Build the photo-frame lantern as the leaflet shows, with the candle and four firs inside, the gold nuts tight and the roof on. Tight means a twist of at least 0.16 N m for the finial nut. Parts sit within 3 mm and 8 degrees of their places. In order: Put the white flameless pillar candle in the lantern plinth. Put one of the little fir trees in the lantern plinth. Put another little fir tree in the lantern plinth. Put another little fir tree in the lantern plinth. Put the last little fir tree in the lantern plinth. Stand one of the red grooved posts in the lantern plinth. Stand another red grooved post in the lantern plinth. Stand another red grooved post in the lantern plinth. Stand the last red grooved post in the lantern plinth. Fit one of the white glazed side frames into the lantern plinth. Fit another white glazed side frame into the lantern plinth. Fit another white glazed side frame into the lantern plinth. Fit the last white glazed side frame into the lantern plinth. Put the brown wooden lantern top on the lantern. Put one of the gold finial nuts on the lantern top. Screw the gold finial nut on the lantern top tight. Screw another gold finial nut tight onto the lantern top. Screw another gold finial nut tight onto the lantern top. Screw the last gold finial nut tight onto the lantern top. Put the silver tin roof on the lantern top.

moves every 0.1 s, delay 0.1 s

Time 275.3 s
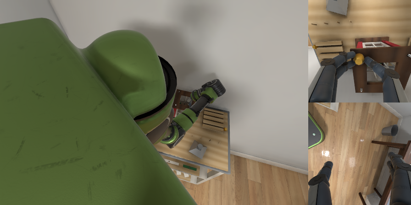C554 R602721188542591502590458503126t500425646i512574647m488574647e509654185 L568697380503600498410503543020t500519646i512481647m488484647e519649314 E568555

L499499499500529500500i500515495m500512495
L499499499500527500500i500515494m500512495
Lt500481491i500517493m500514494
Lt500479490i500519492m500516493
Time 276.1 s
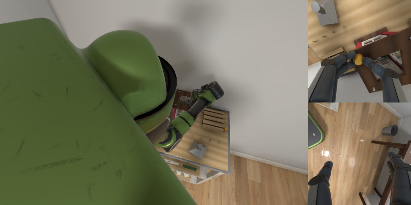C554 R602721188542591502590458503126t500425646i512574647m488574647e508654184 L568697380502600497429503571015t500516644i512483646m488485646e516651310 E568555

L499498499500520500500
L499498499501528500500
L499499499501529500500
L499499499501522500500
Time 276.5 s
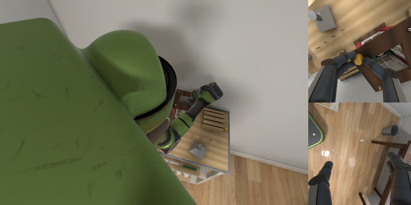C554 R602721188542591502590458503126t500425646i512574647m488574647e508654184 L568697380501600497445503583015t500516644i512483646m488485646e514651309 E568555

hold
hold
hold
hold
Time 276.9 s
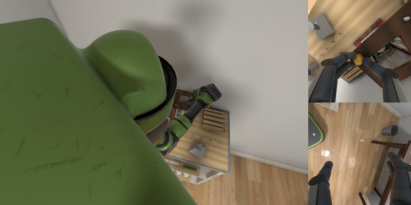C554 R602721188542591502590458503126t500425646i512574647m488574647e508654185 L568697380501600497458503591015t500516644i512483646m488485646e512652307 E568555

L499498499500510500500
L499498499500520500500
L499498499500528499500
L499499499500529499500
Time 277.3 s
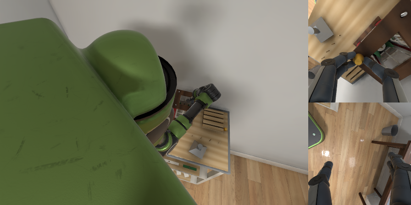C554 R602721188542591502590458503126t500425646i512574647m488574647e508654184 L568697380501600497469503595015t500516644i512483646m488485646e511653306 E568555

L499498499501522499500
L499498499501513500500
hold
hold
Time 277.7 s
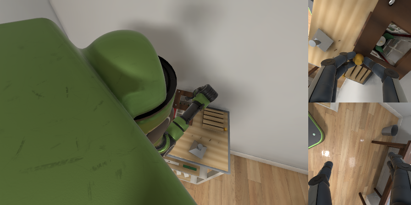C554 R602721188542591502590458503126t500425646i512574647m488574647e509654185 L568697380500600497491503600015t500516644i512483646m488485646e508654304 E568555

hold
hold
L499498499500510500500
L499498500500520500500
L499498499500528500500
